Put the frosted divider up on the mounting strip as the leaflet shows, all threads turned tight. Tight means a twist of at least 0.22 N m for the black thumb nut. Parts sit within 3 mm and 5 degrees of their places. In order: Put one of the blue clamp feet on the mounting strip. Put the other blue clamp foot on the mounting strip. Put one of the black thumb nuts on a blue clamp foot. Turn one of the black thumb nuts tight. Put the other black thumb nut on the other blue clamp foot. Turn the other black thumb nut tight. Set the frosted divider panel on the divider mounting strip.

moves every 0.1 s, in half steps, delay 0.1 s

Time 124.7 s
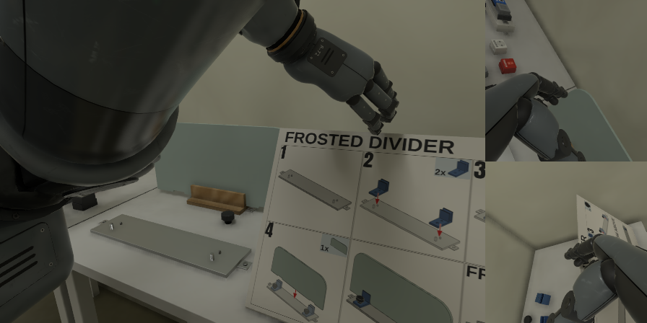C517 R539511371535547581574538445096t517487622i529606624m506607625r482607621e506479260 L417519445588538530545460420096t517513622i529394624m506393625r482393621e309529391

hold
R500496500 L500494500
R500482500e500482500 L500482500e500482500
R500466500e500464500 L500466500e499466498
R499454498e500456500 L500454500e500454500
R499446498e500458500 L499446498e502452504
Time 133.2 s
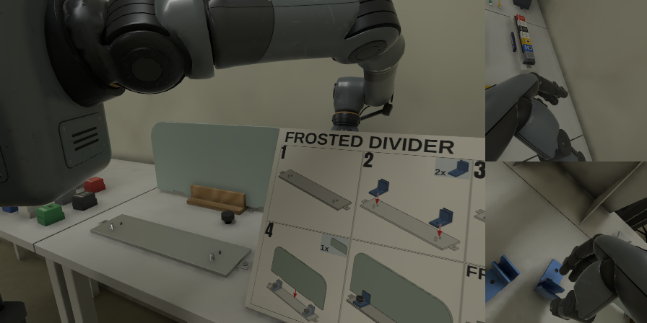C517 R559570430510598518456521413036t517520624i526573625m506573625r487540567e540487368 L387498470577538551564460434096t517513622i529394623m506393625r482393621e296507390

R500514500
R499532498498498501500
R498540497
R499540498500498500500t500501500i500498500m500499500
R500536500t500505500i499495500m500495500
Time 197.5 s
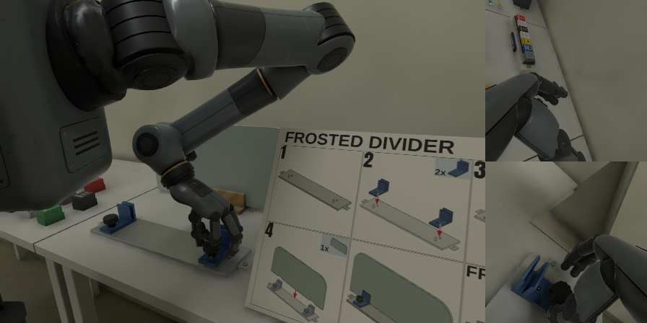C517 R482580383500600500588500453054t516511623i527582625m506582625r487540566e532490390 L387498470577538551564460434096t517513622i529394623m506393625r482393621e296508391

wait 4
R518500502
R537500504e515472468
R540500499e514472464
R537502490t501507501
R529500478t500511501
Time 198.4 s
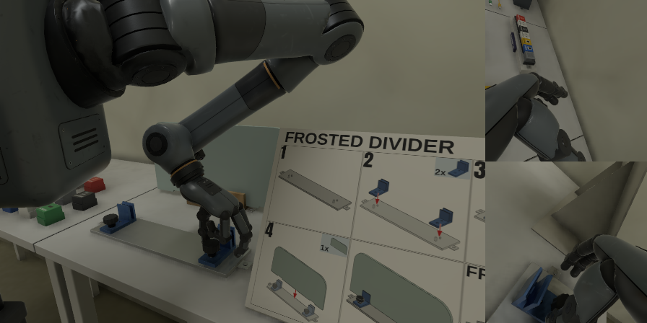C517 R487580384500600500588500453063t517503623i527582625m506582625r487540566e534486385 L386498470577538551564460434096t517513622i529394623m506393625r482393621e296507390

R519500468499500498500t498514501
R503500462t495516500e498494504
R486502461t493514499e475480553
R475502466e461476577
R469500482t489496500e464494568
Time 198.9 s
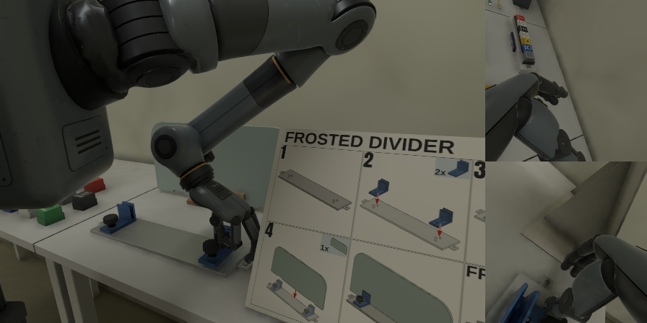C517 R491580378500600501587500451043t525523623i527582625m506582625r487540566e534482384 L387498470577538551564460434096t517513622i529394623m506393625r482393621e296508391

R467500501t491490500e471510553
R469502519t493487501 L498500501
R479502529t497485501
R492502534t501485501
R506502534t503489500
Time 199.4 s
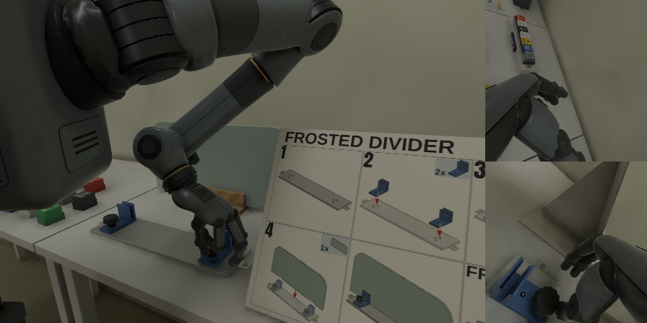C517 R484580377501600500588499453046t510520622i527582625m506582625r487540566e527482396 L387498470577538551564460434096t517513622i529394623m506393625r482393621e296508391

R519502528t506494500
R529502514t509499501 L504500502
R534500501t510504501
R532500486t508508501
R523502473t504512501
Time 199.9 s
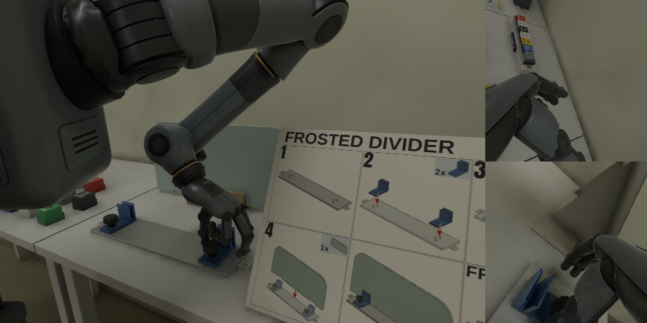C517 R488580384500600500588500453066t516500623i527582625m506582625r487540566e530479391 L386498470577538551564460434096t517513622i529394623m506393625r482393621e296508391

R510500464t499514500
R496500459t498516500
R483500461t490516500
R468500471t485508500
R460502491t484498500
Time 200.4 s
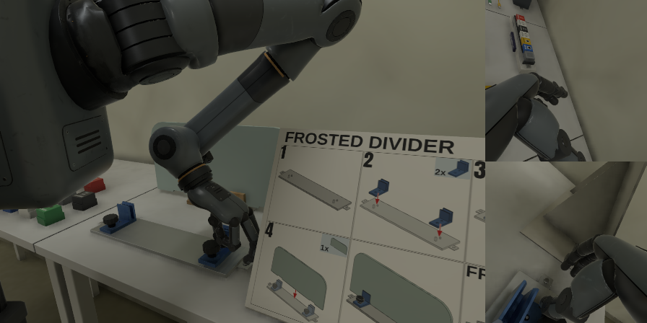C517 R490581378501600501587500451045t530520623i527582625m506582625r487540566e532479388 L387498471577538551564460434096t517513622i529394623m506393625r482393621e296508391

R463504513t488489501
R474504530t493485501 L495502503
R490502538t498483501 L498502504
R507502539t501484501
R521502531t505491501
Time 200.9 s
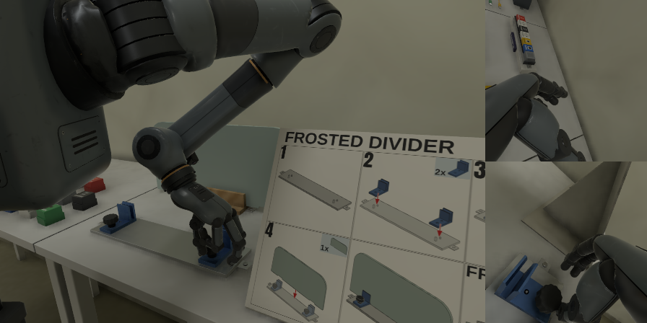C517 R483581378501600499588499452046t508519622i527582625m506582625r487540566e528483396 L386498470577538551564460434096t517513622i529394623m506393625r482393621e296508391

R530502516t508497501
R533502499t510503501 L503500501
R530500484t510508501
R523500473t507512501
R511502463t501515500e503498493 L505498497
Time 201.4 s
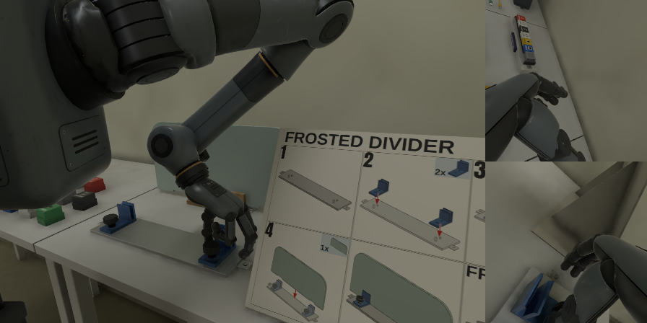C517 R489581383500600500588500453067t519499623i527582625m506582625r487540566e531479389 L386498470577538551564460434096t517513622i529394623m506393625r482393621e295508390

R498500458t498516500
R483500463t493516500 L501498497
R468500471t488509500
R462502490t486499501 L494498494
R462504511t488489502
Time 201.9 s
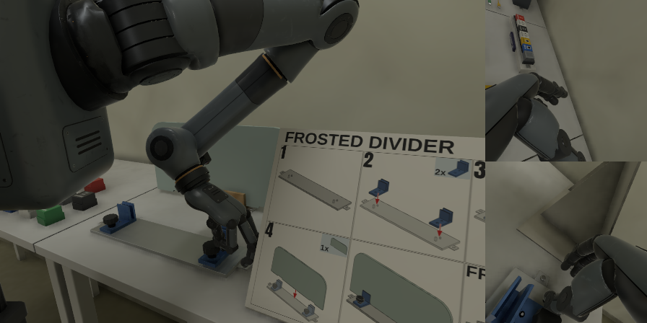C517 R489581376501600501587500451039t528527622i527582625m506582625r487540566e531480390 L388498470577538551564460434096t517513622i529394623m506393625r482393621e296508391

R471504529t488482502 L495502503
R487504541t492477502 L497504507
R503504544t498476501
R519504538t502483500 L499500503
R531504520t506493500 L501500502
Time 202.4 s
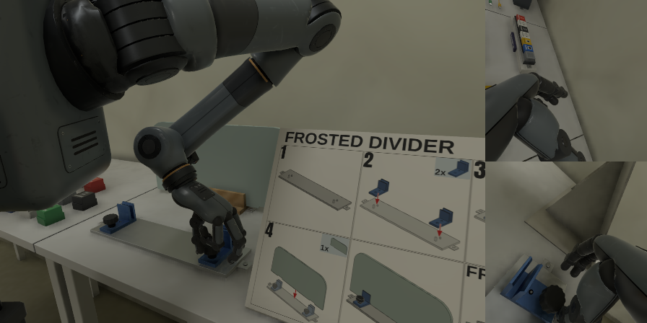C517 R484581381501600500588499453056t505510622i527582625m506582625r487540566e527482396 L386498470577538551564460434096t517513622i529394623m506393625r482393621e296508391

R536502500t508499501 L504500499
R532500483t510503501
R525500469t507508501 L503498498
R512500461t502512501 L504498499
R497502456t498515500
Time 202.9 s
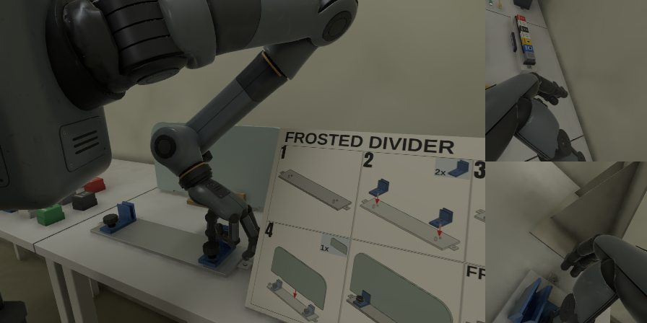C517 R490581382500600501588500452068t523498623i527582625m506582625r487540566e532479388 L386498470577538552564460434096t517513622i529394623m506393625r482393621e295508390

R479502458t494515500
R463500467t489511500
R456500484t484503500
R455504509t484490501 L492500496
R470506530t486483502
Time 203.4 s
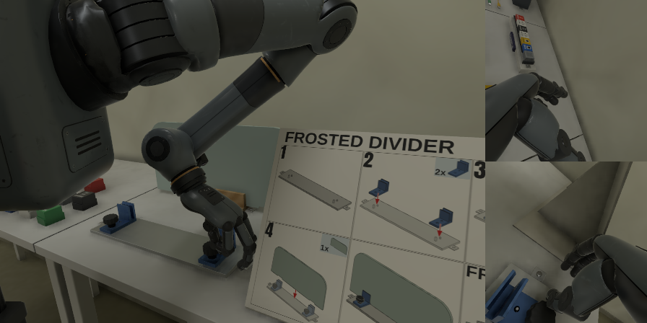C517 R487581375500600500587500451037t524529621i527582625m506582625r487540566e530482391 L388498470577538551564460434096t517513622i529394623m506393625r482393621e296508391

R486504543t490478502 L496502505
R504504548t496475502 L499502506
R518504544t503474501
R528504534t511478501e513476479
R536502514t516490502
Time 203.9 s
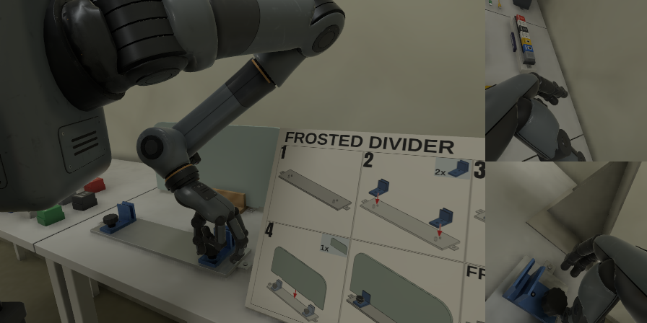C517 R485581382500600499588500453057t500508621i527582625m506582625r487540566e529482394 L386498469577538551564460434096t517513622i529394623m506393625r482393621e296508390

R535500488t511500501
R526500468t508505501 L505498497
R511500459t504510501 L504496495
R496498455t498514501 L503498498
R483498456t496518501
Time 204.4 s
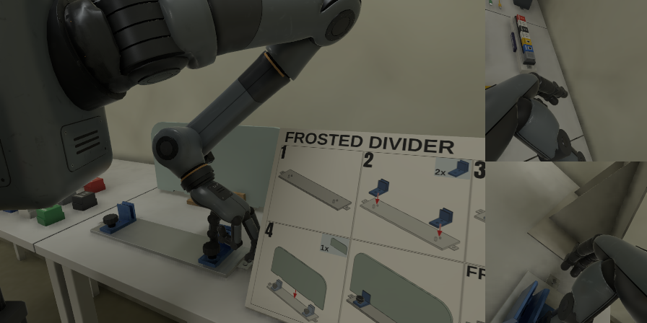C517 R491582381500600501588500452071t526494623i527582625m506582625r487540566e532479387 L386498470577538552564460434096t517513622i529394623m506393625r482393621e295508391

R472500461t490521501
R465498473t484523500
R461498488t479522500
R467498501t476519499
R480498509t474514499
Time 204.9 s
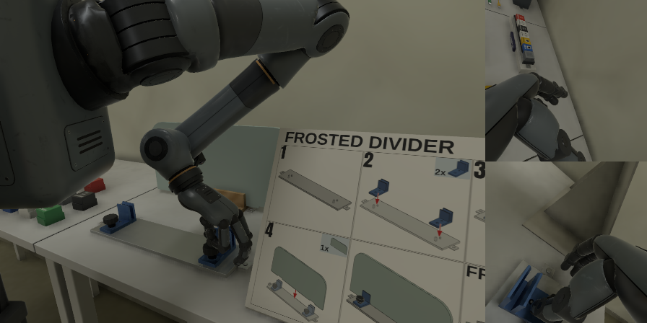C517 R485582380501600502587500450056t538510622i527582625m506582625r487540566e529483394 L388498471577538551564460434096t517513622i529394623m506393625r482393621e296508391

R486498507t475509499 L493496493
R483498497t478504499
R483498490t481499499
Rt480496499 L496498493
Rt484499499
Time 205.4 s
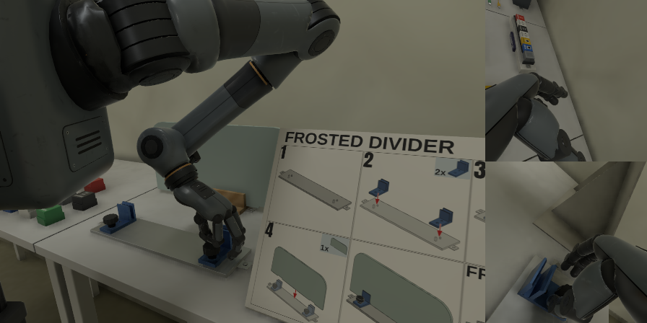C517 R483582385501600501587500451047t520518623i527582625m506582625r487540566e527483397 L387498471577538551564460434096t517513622i529394623m506393625r482393621e296508391

Rt492500499
Rt499499500
Rt508496502
Rt511496502
R497500502t511497502
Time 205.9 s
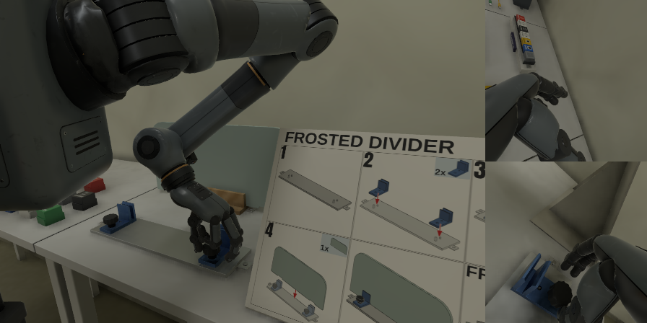C517 R482582383501600500588499452051t506514622i527582625m506582625r487540566e526484398 L387498470577538551564460434096t517513622i529394623m506393625r482393621e296508391

R499500503t508498501
Rt503499500 L503500501
L503500501
hold
R497500499500498500500t499503500i500497500m500496500
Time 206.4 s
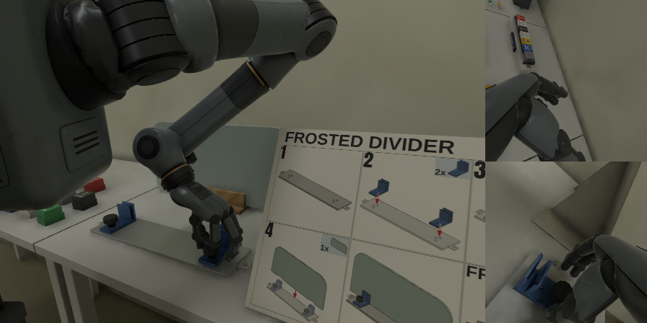C517 R482582383501600500588499453055t518511624i527582625m506582625r487540566e526484398 L387498470577538551564460434096t517513622i529394623m506393625r482393621e296508391

R494498502500492500500t499505500i500495500m500495500
R491498504500484500500m500495500
R491498504500474500500t500504500i500496500m500496500
R492498503500470500500t500504500i500495500m500495500
R497498502500472500500t500504500i499495500m500495500
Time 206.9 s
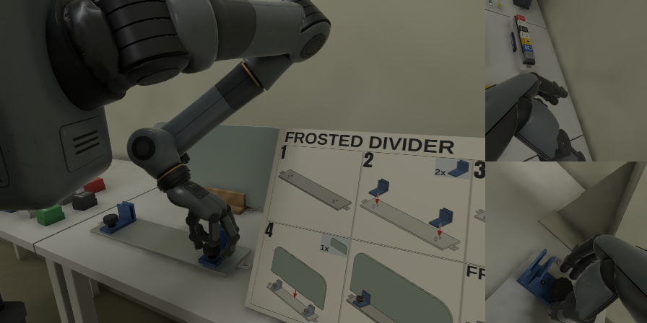C517 R480581384501600500593499464045t517516624i526577625m506577625r487540566e524485401 L387498470577538551564460434096t517513622i529394623m506393625r482393621e296508391

R497498502500478500500t500504500i499494500m500495500
Rt500504500i499494500m500495500
R499498498500496500500t500504500i499494500m500495500
Rt500505500i499494500m500495500
R500500500t500505500i500499500m500500499
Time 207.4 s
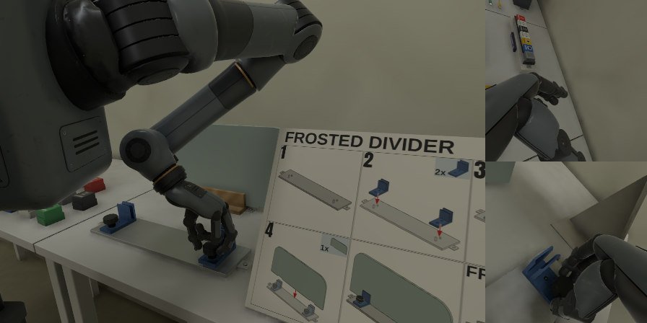C517 R480581385501600500598499479031t517521624i526569625m506570625r487540566e521485404 L387498470577538551564460434096t517513622i529394623m506393625r482393621e296508391

Rt500505500
R497500499500508500500t501509498i499493498m500494498
R500500500500538500500t502523493i499484496m500486496r500500497
R500500500500566500500t504535485i498477492m500480492e528496469
R500500500501578502500t505537484i498477492m500480492r500500497
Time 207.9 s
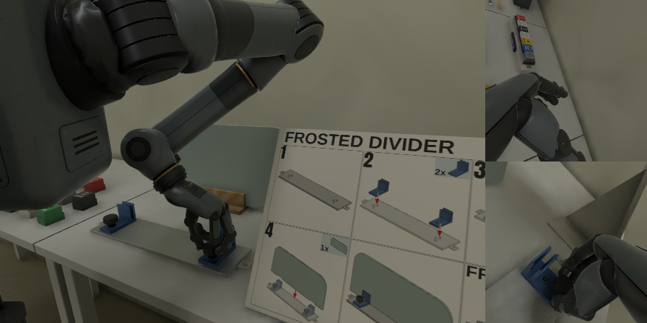C517 R480581385501600500595499467026t517526624i525568625m506568624r487540566e523485402 L386498470577538551564460434096t517513622i529394623m506393625r482393621e296508391

R498498501500580500500r500500497
R498498501500582500500r500500497
R498498501501574502500m500480491r500500497
R497498499501544502500t509535485m500479491r500500497
R496498501
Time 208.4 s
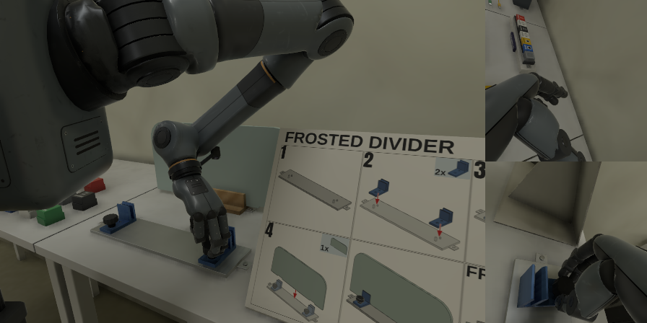C517 R480581385501600500549499413023t512527623i525566625m506568625r487540561e531484390 L387498470577538551564460434096t517513622i529394623m506393625r482393621e296508391

Rt512536484r500501498
hold
Rt509526491i499485495m500485494
R496498501503496501500t502508499i500495499m500495499r500499500
R496498501503494501500t499500500i500501500m500501500r500499501
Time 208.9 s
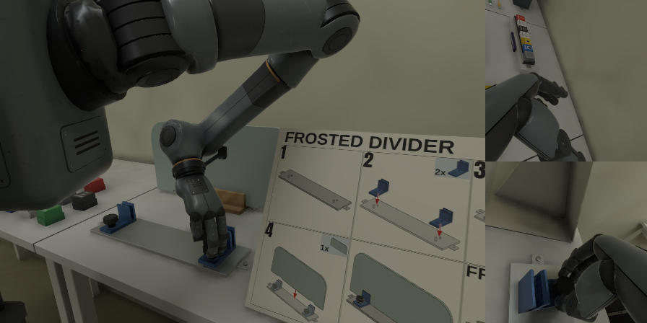C517 R480581384501600500544499410024t513527623i525566625m506568624r487541558e532484389 L387498470577538551564460434096t517513622i529394623m506393625r482393621e296508391

R496498501500494500500t499499500i500501500m500501500
Rt499499500i500501500m500502500
Rt499498500i500501500m500502500
R498500501501492502500t501493499i500505499m500506499r500500502
R498500501500464500500t503494500i501505499r500500504e484496530
